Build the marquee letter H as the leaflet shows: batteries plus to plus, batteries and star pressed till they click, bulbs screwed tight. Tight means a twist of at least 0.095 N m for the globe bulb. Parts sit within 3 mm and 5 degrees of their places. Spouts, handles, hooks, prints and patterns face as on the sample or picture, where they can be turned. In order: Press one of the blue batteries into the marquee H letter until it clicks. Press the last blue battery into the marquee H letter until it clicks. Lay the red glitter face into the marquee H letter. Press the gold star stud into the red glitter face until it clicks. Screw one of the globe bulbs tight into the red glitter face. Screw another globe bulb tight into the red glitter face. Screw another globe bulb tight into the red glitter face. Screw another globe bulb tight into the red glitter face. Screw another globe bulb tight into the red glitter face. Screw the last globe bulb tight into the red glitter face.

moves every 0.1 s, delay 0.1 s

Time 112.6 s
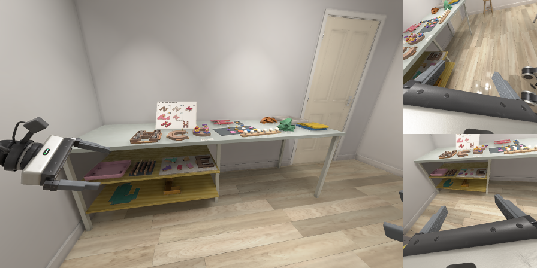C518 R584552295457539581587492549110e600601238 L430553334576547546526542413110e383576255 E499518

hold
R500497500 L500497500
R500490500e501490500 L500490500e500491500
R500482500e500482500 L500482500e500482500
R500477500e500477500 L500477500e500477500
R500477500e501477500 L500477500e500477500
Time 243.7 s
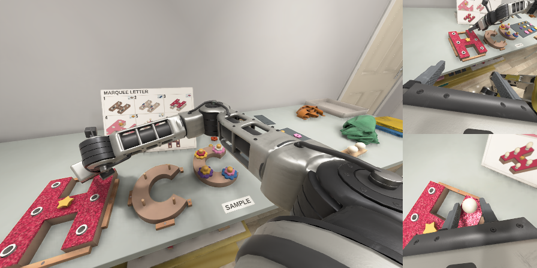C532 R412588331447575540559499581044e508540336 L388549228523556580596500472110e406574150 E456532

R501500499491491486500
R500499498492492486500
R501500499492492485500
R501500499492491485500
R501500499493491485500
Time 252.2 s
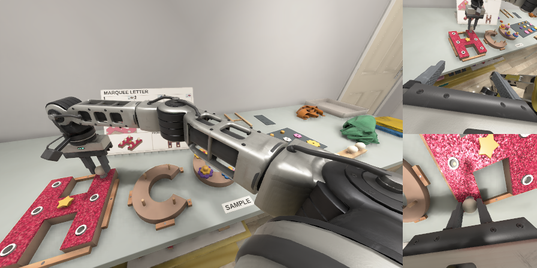C532 R413589330500600500400500507031e485535321 L388548228523556580596500472110e406574150 E456532

R500500500500557500500
R500500500500557500500
R500500500501557500500
R500500500501557500500
R500500500500557500500
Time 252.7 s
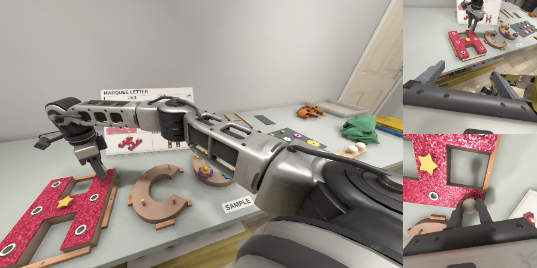C532 R414589330500600500456500590031e485535321 L388548228523556580596500472110e406574150 E456532

R500500500500557500500
R500500500500556500500
R500500500500556500500
R500500500500557500500
R500500500501557500500
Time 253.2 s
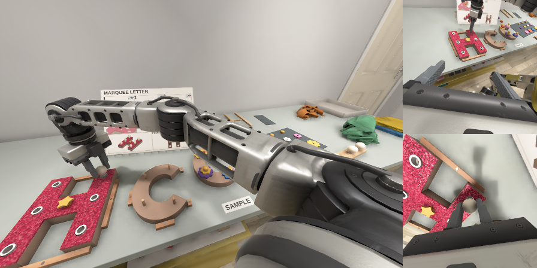C532 R414589330500600500555500583031e485535321 L388548228523556580596500472110e406574150 E456532

R500500500501557500500
R500500500500557500500
R500500500500557500500
R500500500500557500500
R500500500500557500500
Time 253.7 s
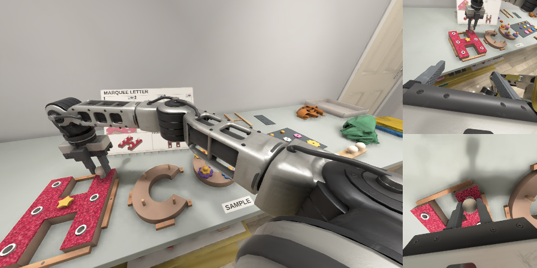C532 R413589330500600500600500494031e485535321 L388548228523556580596500472110e406574150 E456532

R500500500500557500500
R500500500500557499500
R500500500500553500500
R500500500500533500500
R501500500500512500500
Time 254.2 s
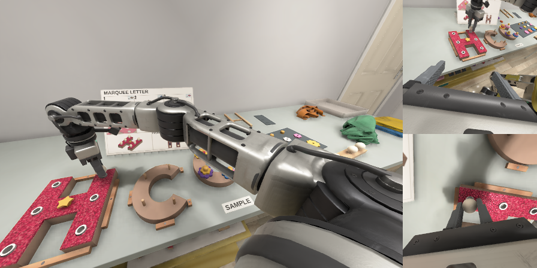C532 R413589330500600500557500418031e485535321 L388548228523556580596500472110e406574150 E456532

hold
R500500500500500500500
hold
hold
R500500500500500500509
hold
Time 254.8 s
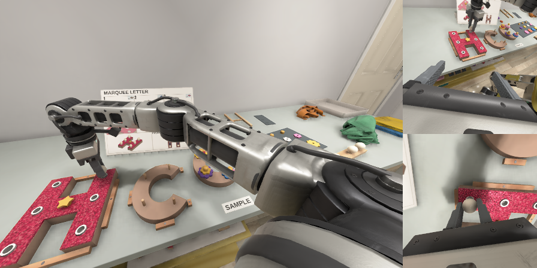C532 R414589330500600500556500417034e485535321 L388548228523556580596500472110e406574150 E456532

R500500500500496500500
R500500500500477500500
R500500500500456500500
R500500500500445500500
R500500500500443500500
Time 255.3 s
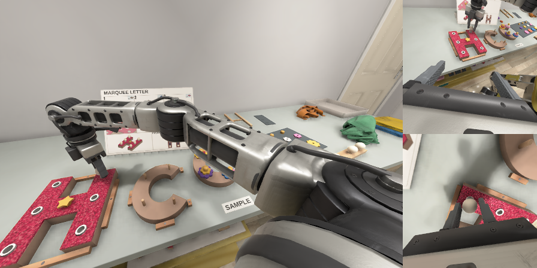C532 R414589330500600500590500457040e485535321 L388548228523556580596500472110e406574150 E456532

R500500500500443500500
R500500500500444500500
R500500500500444500500
R500500500500443500500
R500500500500443500500
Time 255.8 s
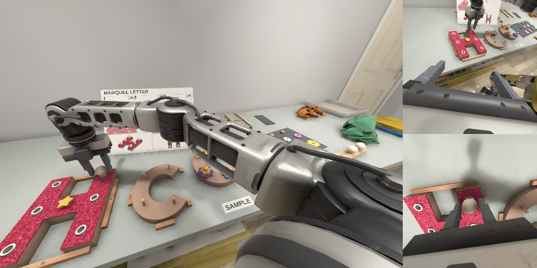C532 R414589330500600500583500556040e485535321 L388548228523556580596500472110e406574150 E456532

R500500500500443500500
R500500500500443500500
R500500500499443500500
R500500500499444500500
R500500500500444500500
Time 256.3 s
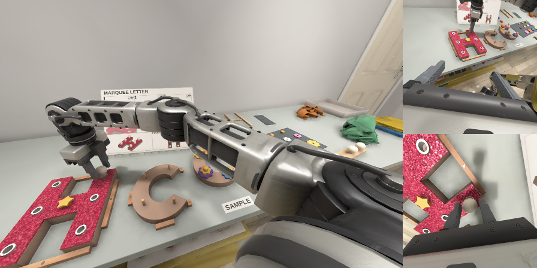C532 R414589330500600500494500600040e485535321 L388548228523556580596500472110e406574150 E456532

R500500500500443500500
R500500500500443500500
R500500500500443500500
R500500500500443500500
R500500500499443500500
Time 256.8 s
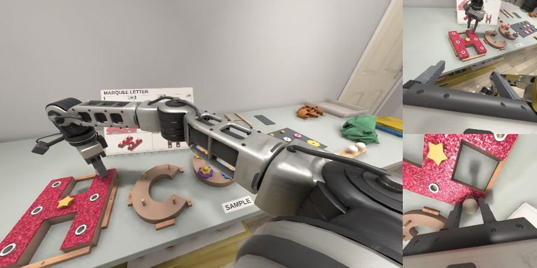C532 R414589330500600500410500545040e485535321 L388548228523556580596500472110e406574150 E456532

R500500500499444500500
R500500500500444500500
R500500500500443500500
R500500500500443500500
R500500500500443500500
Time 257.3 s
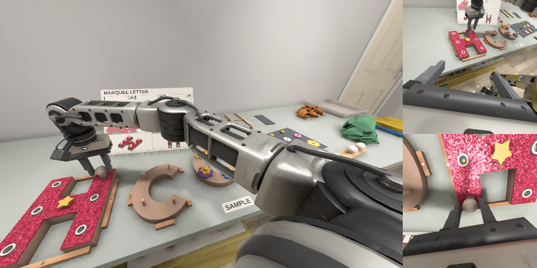C532 R414589330500600500416500446040e485536321 L388548228523556580596500472110e406574150 E456532

R500500500500443500500
R500500500500447500500
R500500500500467500500
R500500500500487500500
hold
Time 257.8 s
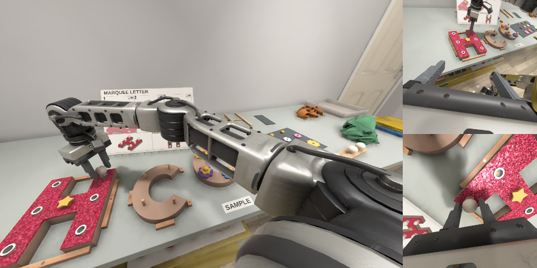C532 R414589330500600500473500404040e485536321 L388548228523556580596500472110e406574150 E456532

R500500500500500500489
hold
hold
hold
R500500500500504500500
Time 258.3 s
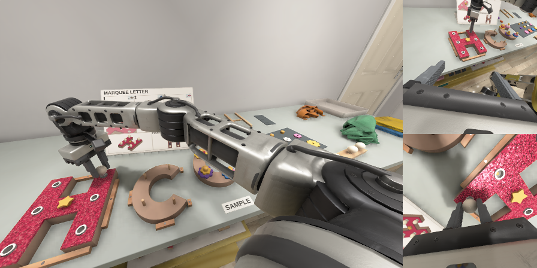C532 R414589330500600500473500404031e485536321 L388548228523556580596500472110e406574150 E456532

R500500500500524500500
R500500500500544500500
R500500500500554500500
R500500500500557500500
R500500500500557500500
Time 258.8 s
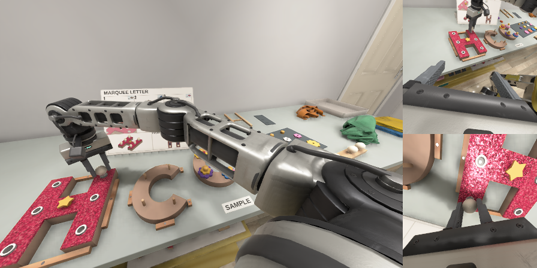C532 R414589330500600500415500447031e485536321 L388548228523556580596500472110e406573150 E456532

R500500500500557500500
R500500500500557500500
R500500500500557500500
R500500500500557500500
R500500500500557500500
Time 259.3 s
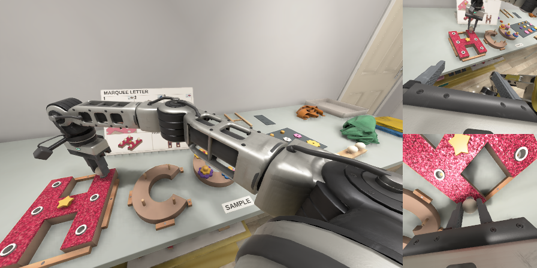C532 R414589330500600500412500547031e485536321 L388548228523556580596500472110e406574150 E456532

R500500500500557500500
R500500500501557500500
R500500500501556500500
R500500500500556500497
R500500500500557500500
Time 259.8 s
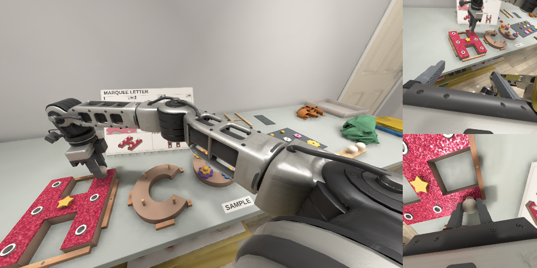C532 R413589330500600500496500600031e485536321 L388548228523556580596500472110e406574150 E456532

R500500500500557500500
R500500500500557500500
R500500500500557500500
R500500500500557500500
R500500500500557500500
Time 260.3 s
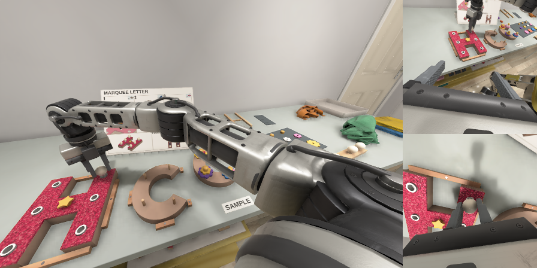C532 R413589330500600500584500554031e485536321 L388548228523556580596500472110e406574150 E456532

R500500500500557500500
R500500500500557500500
R500500500500556499500
R500500500500556499500
R500500500501557500500
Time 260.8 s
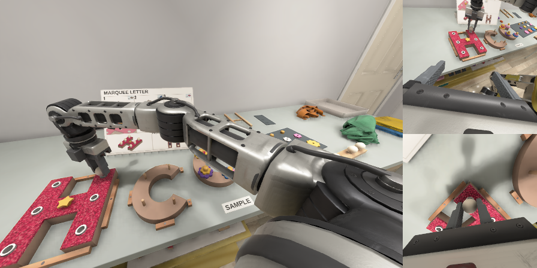C532 R413590330500600500589500455031e485536320 L388548228523556580596500472110e406574150 E456532

R501501500501553500500
R501500500500534500500
R500500500
R500500500500502500500
hold
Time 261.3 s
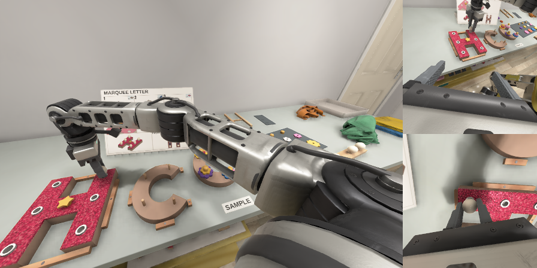C532 R414590330500600500555500417031e485536321 L388548228523556580596500472110e406574150 E456532

hold
R500500500500500500509
hold
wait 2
R500500500500496500500
R500500500500477500500
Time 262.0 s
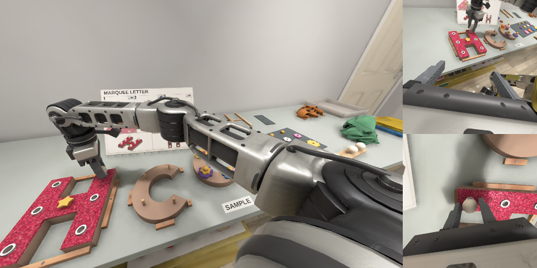C532 R414590330500600500556500417040e485536321 L388548228523556580596500472110e406574150 E456532

R500500500500456500500
R500500500500445500500
R500500500500443500500
R500500500500443500500
R500500500500443500500
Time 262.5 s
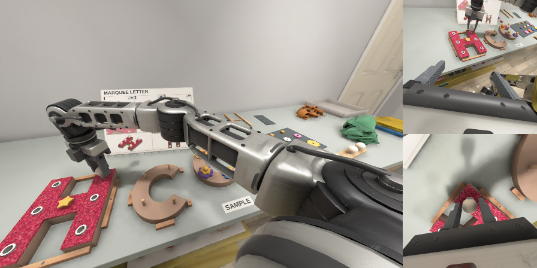C532 R414590330500600500599500487040e485536321 L388548228523556580596500472110e406574150 E456532

R500500500500444500500
R500500500500444500500
R500500500500443500500
R500500500500443500500
R500500500500443500500
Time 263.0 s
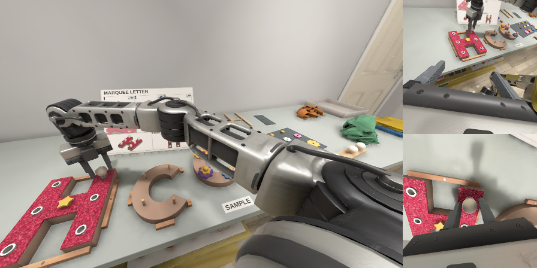C532 R414590330500600500562500579040e485536321 L388548228523556580596500472110e406574150 E456532

R499500500500443500500
R499500500500443500500
R500500500500444499500
R500500500500444499500
R500500500499443500500
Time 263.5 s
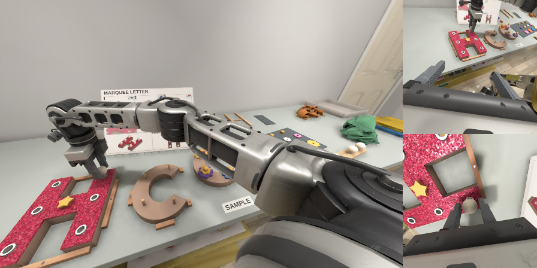C532 R414590330500600500464500593040e485536321 L388548228523556580596500472110e406574150 E456532

R500500500499443500500
R500500500500443500500
R500500499500443500500
R500500500500443500500
R500500500499443500500
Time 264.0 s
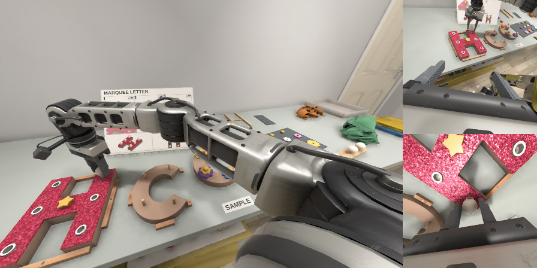C532 R414590330500600500401500515040e485536321 L388548228523556580596500472110e406574150 E456532

R500500500500444500500
R500500500500444500500
R500500500500443500500
R500500500500443500500
R500500500500447500500
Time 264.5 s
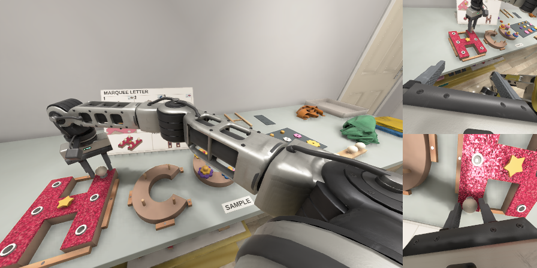C532 R414590330500600500429500429040e485536321 L388548228523556580596500472110e406574150 E456532

R500500500500466500500
R500500500
hold
R500500500500500500489
hold
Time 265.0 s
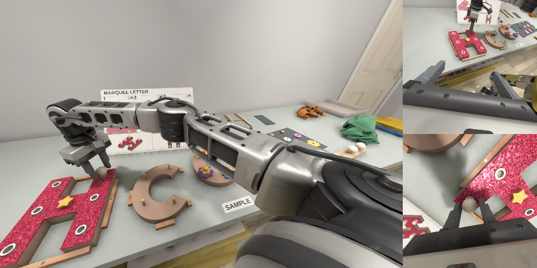C532 R414590330500600500473500404040e485536321 L388548228523556580596500472110e406574150 E456532

hold
hold
R500500500500504500500
R500500500500524500497
R500500500500544500500
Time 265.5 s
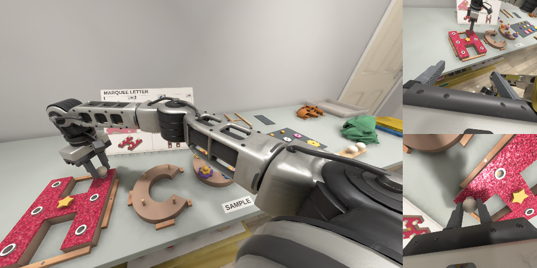C532 R414590330500600500467500406031e485536321 L388548228523556580596500472110e406574150 E456532

R500500500500555500500
R500500500500557500500
R500500500500557500500
R500500500500557500500
R500500500500557500500
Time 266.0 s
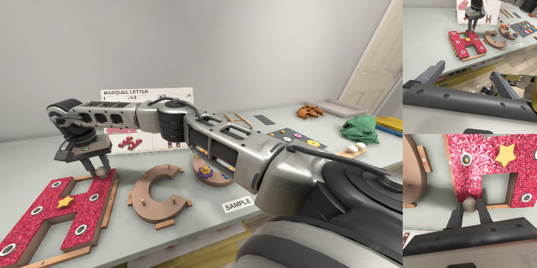C532 R414590330500600500403500477031e485536321 L388548228523556580596500472110e406574150 E456532

R500500500500557500500
R500500500500557500500
R500500500500557500500
R500500500500557500500
R500500500500557500500
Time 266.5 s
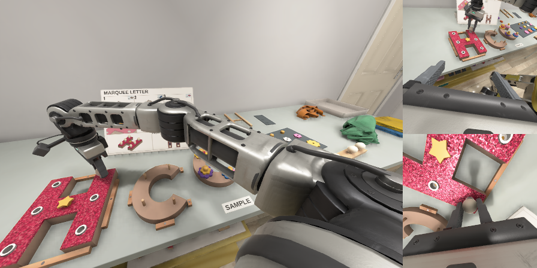C532 R413590330500600500431500572031e485536321 L388548228523556580596500472110e406574150 E456532

R500500500500557500500
R500500500500557500500
R500500500500557500500
R500500500500557500500
R500500500500557499500
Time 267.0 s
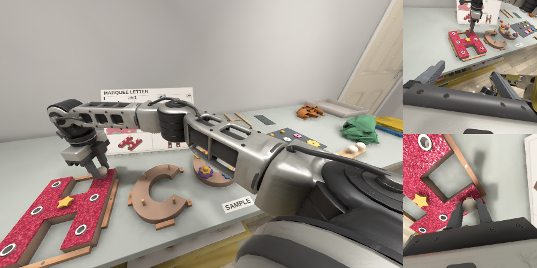C532 R414590330500600500528500596031e485536321 L388548228523556580596500472110e406574150 E456532

R500500500500557499500
R500500500501557500500
R500500500501557500500
R500500500500557500500
R500500500500558500500
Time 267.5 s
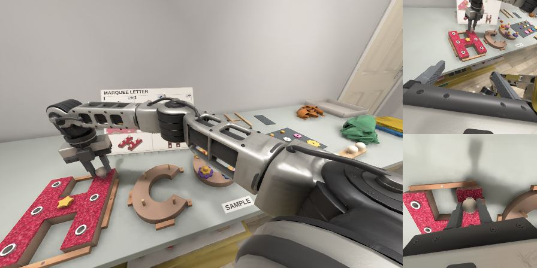C532 R413590330500600500597500524031e485536321 L388548228523556580596500472110e406574150 E456532

R501500500500558500500
R500500500500557499500
R500500500500557499500
R500501500501559500500
R500501500501559500500
